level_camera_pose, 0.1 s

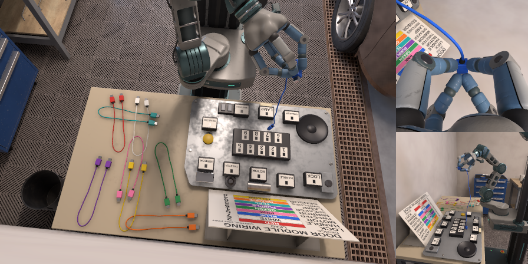R 232 549 383, 64 44 -62, -5 -79 -61, 12, tips 0 -21 156, 23 0 156, 0 9 150, -10 0 151. Base. Camera 1074, 1 93 38, 100 -1 0
R558637346564544438495421439012t500500500i500500500m500500500r500500500 B500500500

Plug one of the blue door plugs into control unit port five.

R555630346565539434489420441000t500516492i473500484m500488492r512500492
